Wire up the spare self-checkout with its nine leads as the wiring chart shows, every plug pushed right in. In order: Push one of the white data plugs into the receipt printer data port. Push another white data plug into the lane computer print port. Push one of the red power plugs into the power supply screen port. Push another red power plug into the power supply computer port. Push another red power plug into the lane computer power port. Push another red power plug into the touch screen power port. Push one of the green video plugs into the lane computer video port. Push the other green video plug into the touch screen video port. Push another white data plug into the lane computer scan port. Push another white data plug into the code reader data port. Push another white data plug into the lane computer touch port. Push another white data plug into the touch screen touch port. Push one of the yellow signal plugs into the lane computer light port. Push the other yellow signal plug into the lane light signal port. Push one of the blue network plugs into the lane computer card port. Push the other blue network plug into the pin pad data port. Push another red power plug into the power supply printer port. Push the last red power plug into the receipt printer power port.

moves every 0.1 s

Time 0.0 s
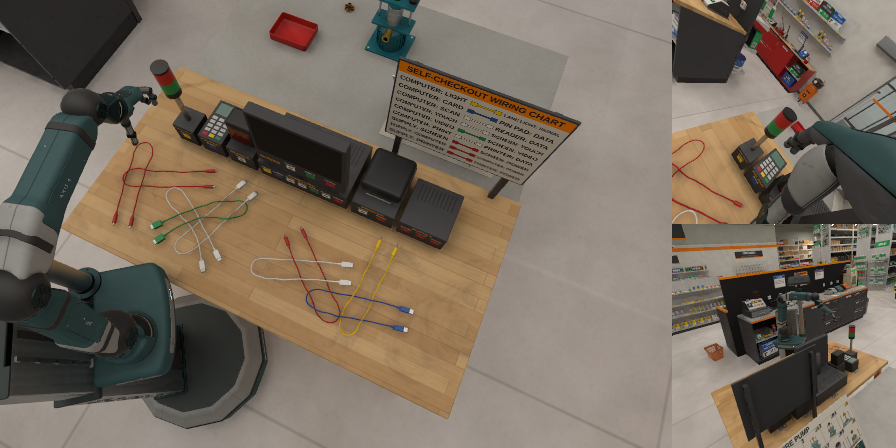C569 R382720403499600500517500599096t515488623i521606624m504606625e367674287

Rt500501500i500499500m500499500
R499500497t500512501i500488501m500488500
R497500493t500511501i500487501
R495500489500499500500t500514501i500487501m500488500
R495500489t500513500i500488500m500488500
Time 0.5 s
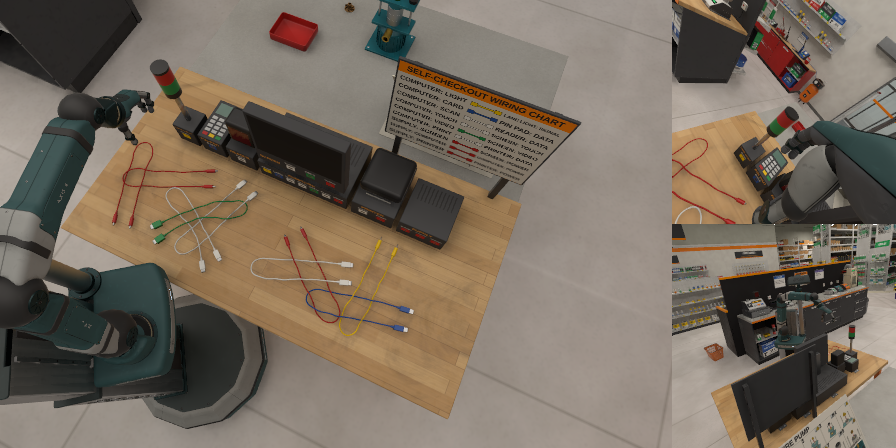C569 R381720400499600500516500599076t515501624i521591626m504593625e367673284

R496499492t500513500i500489500m500488500
Rt500512500i500490500m500488500
Rt500512500i500489500m500488500
Rt500510500i500489500m500488500
Rt500508500i500495500m500495500
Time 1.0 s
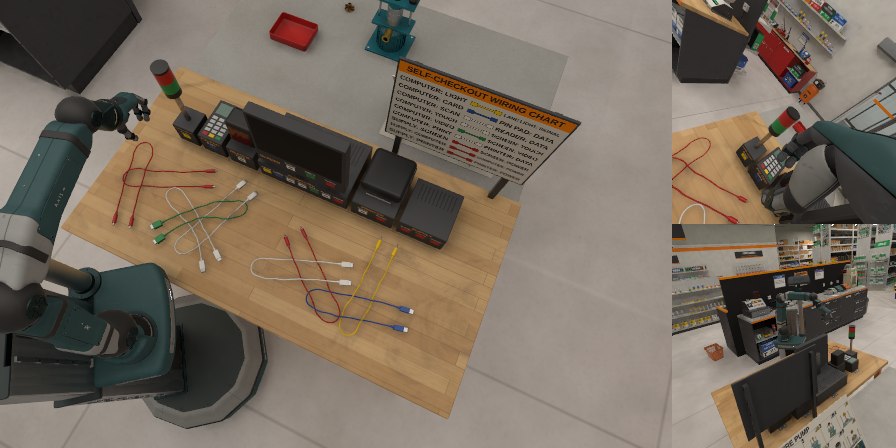C569 R380720399499600500516500599040t515519624i521574626m504574625e367673282

Rt500502500i500496500m500495500
Rt500503500
Rt500504499i500494499m500497499
Rt500503500i499497500m500497499
Rt500493501i499509502m500488492
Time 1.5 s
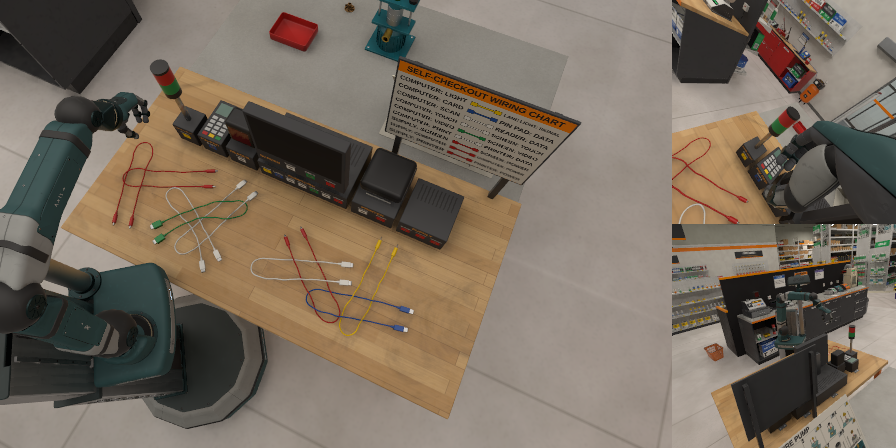C569 R380720399499600500516500599030t515524624i521569625m504570624e367673282

Rt500478502i497521502m501479477
Rt500472501i495532499m502475460
Rt500473498m501485460
Rt500482497i498513498m500496475
Ri499506498m501499489
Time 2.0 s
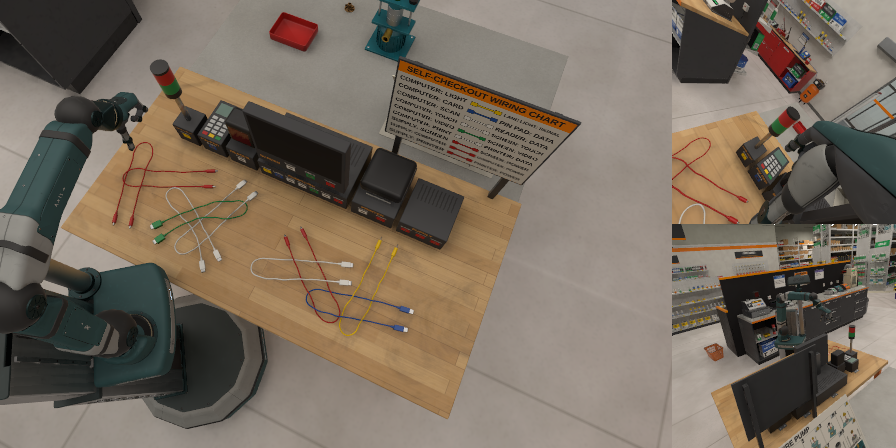C569 R380720399499600500516500599068t515490624i516601625m505545578e367673282

Rm501499496
Rm501499497
Rt500502500i499499500
R499505500500499500500t500515501i500489501
R498513501t500516499
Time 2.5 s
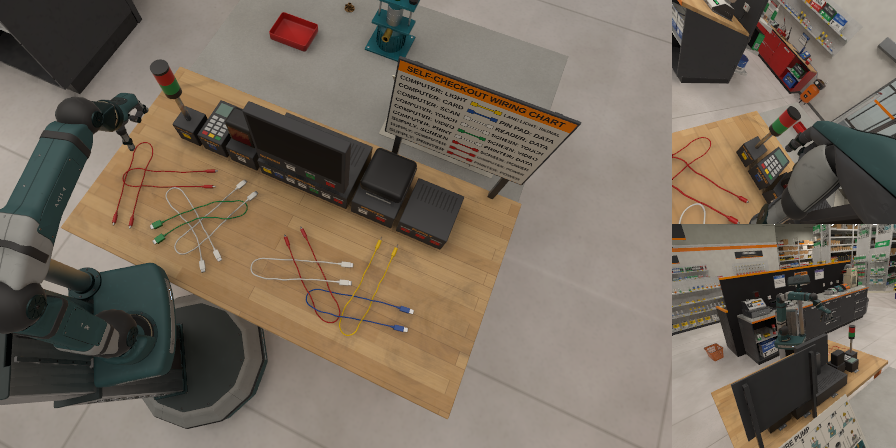C569 R380721399499600500515500599059t515496624i515598625m506544574e367673282

R496524502500498499500t500514496i500486496
R495535504500497499500t500511490i500487489
R494544505500496498500t501512484i501486483
R493549505500495498500t501511487i501489487
R492550505500495498500t501511491i501490492
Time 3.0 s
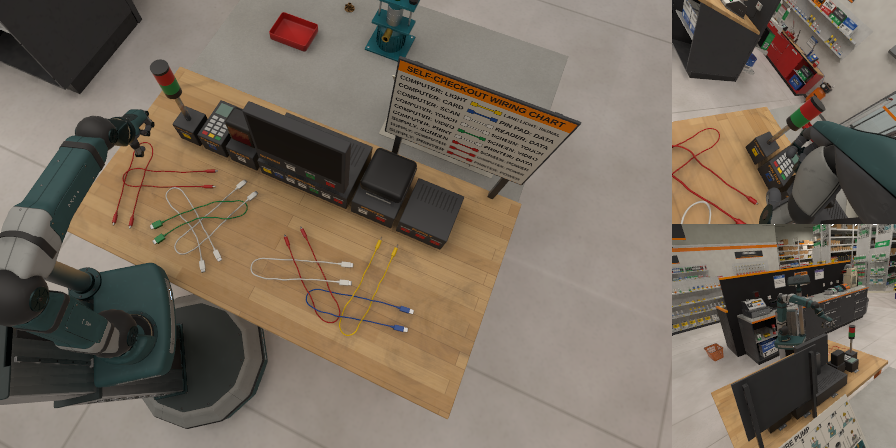C569 R377742401502600500509500600029t516516608i516577609m506544574e367674285

R491550504501496498500t499501499i499500501
R492551504501496498500t500506498i500496498m500500498
R492550505500496498500t500500499i500498499m499500500
R492548505500496498500t500504498i501494497m500500499
R492545505500496498500t500505498i501494498m500500497
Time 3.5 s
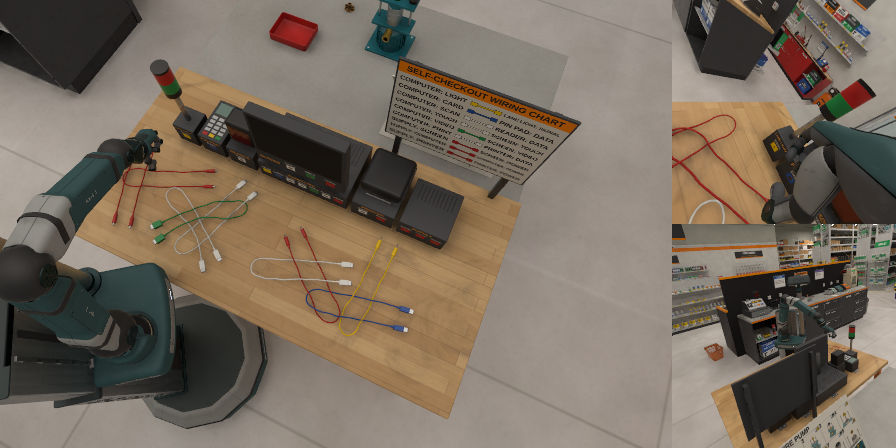C569 R373768404505600500501500600021t516521606i517571607m506544573e367675295

R494537503501497499500t500499500i500499500m500500501
R495527502501498499500t500501500i500498500m500499500
R497515501t501499501i500502502m500500503
Rm500500501
R500500500500500500500
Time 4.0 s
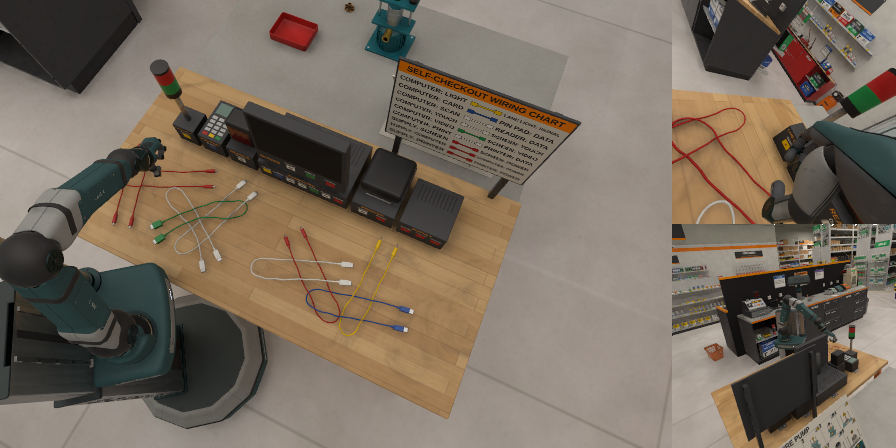C569 R372777405507600501498499600019t517523606i517570608m506543574e368677302

hold
R500500500
B495500500
B482500500
B466500500
B453500500
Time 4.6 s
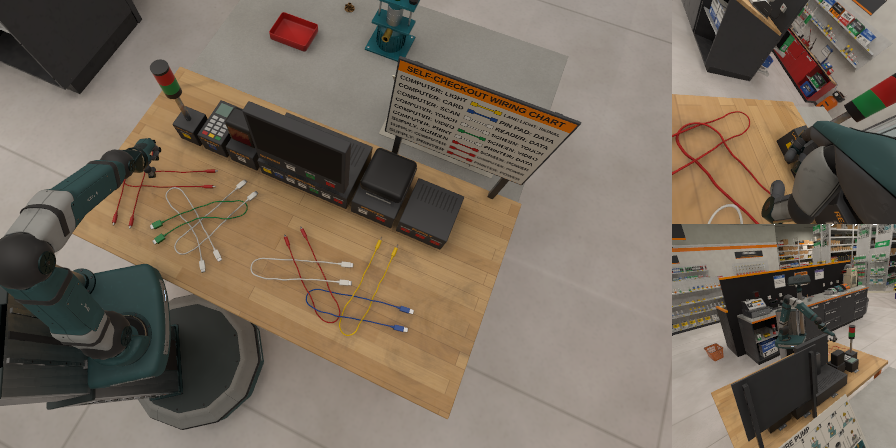C569 R365777404506600501498499600019t517523606i517570608m506543574e361677300

B449500500
B454500500
B465500500
B482500500
B495500496
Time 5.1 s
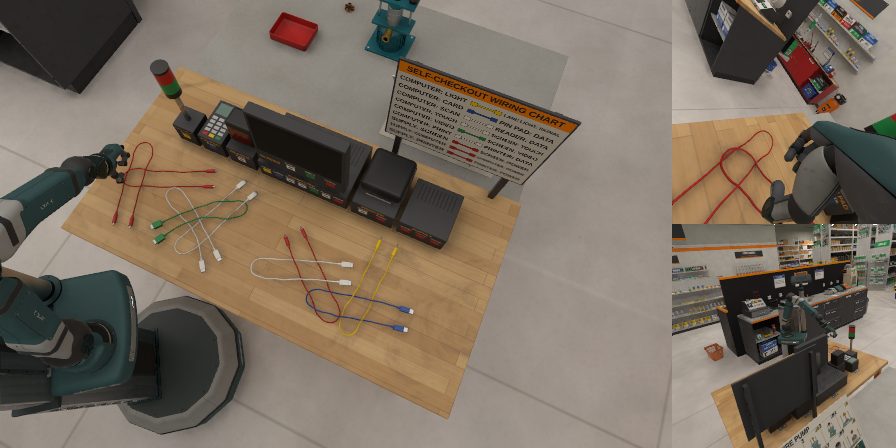C569 R345777399507600501498499600019t517523606i517570608m506543574e341677296

B501500487
B501500474
B500500462
B500500452
R501500500 B500500443
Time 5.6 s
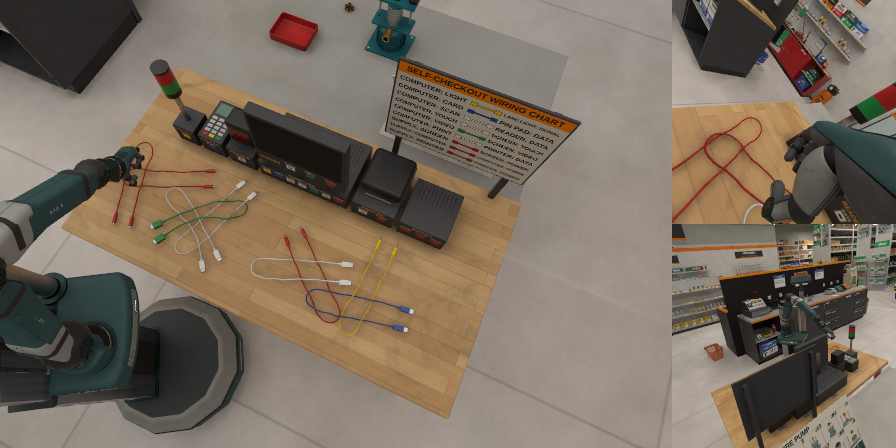C569 R358777397507600500508499600019t517523606i517570608m506543574e344677295

R501500499 B500500435
B500500428
B500500422
R501499500 B500500418
B500500417
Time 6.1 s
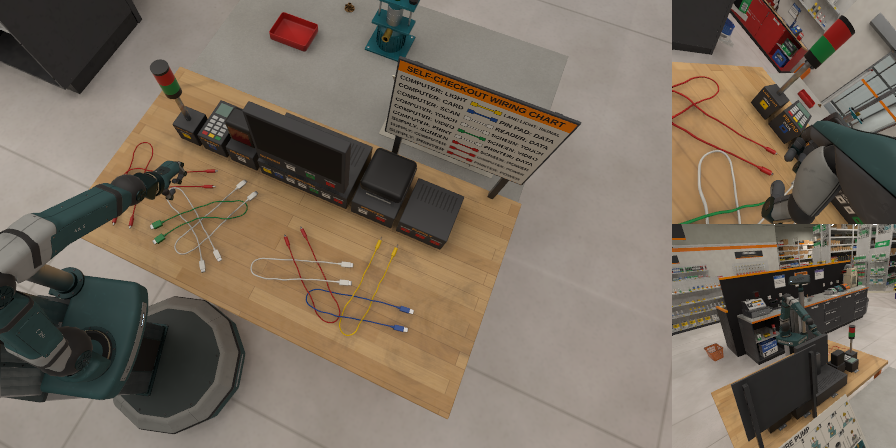C569 R390777384506600499534499594019t517523606i517570608m506543574e350677289

B500500417
B500500418
B500500421
B500500426
B500500433
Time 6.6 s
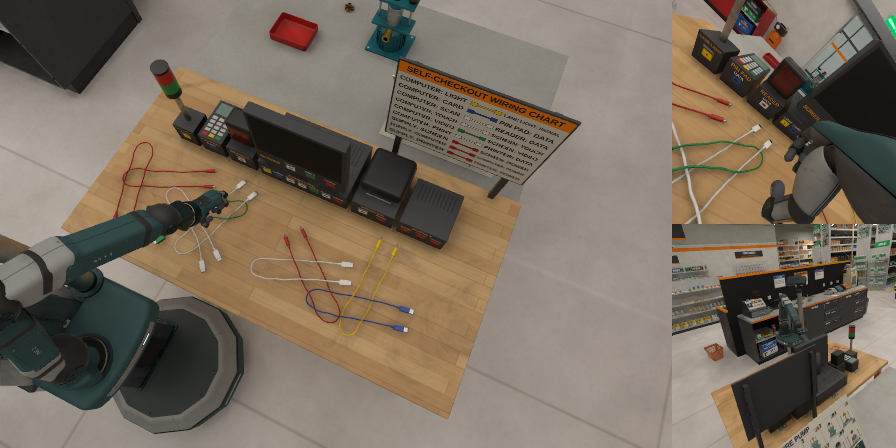C569 R420777361506600497559499581019t517523606i517570608m506543574e354677281

B500500441
B500500451
R500500500 B500500461
B500500472
R499500500 B500500483
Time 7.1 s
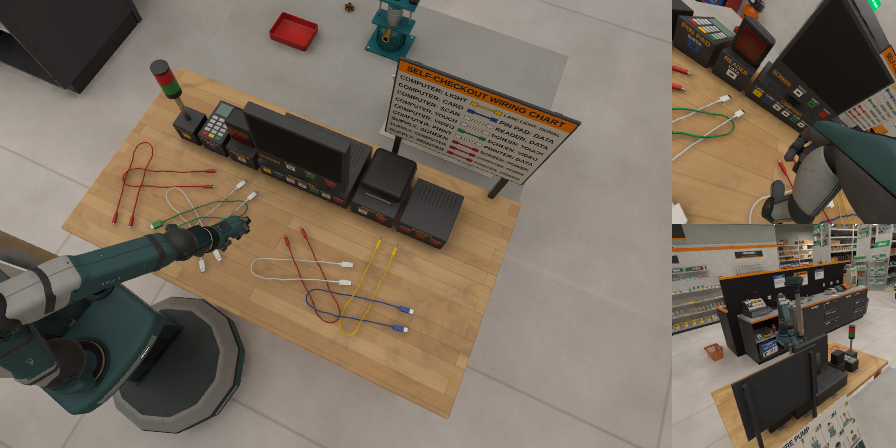C569 R434777344505600496572499570019t517523606i517570608m506543574e356677276

R499500501 B501500494
B506500501
B515500505
B524500507
B533500509
